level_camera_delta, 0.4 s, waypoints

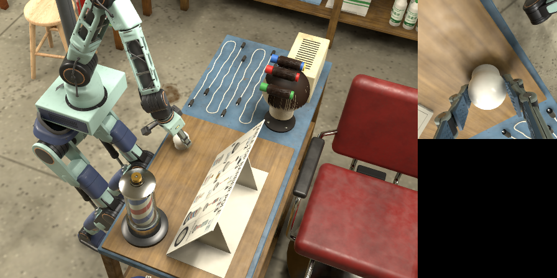R -86 1393 1141, 24 94 24, -71 0 71, 54. Base. Camera 1446, 1 77 63, 100 -1 0

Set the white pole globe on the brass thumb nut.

R477383424500535500494 B500500500
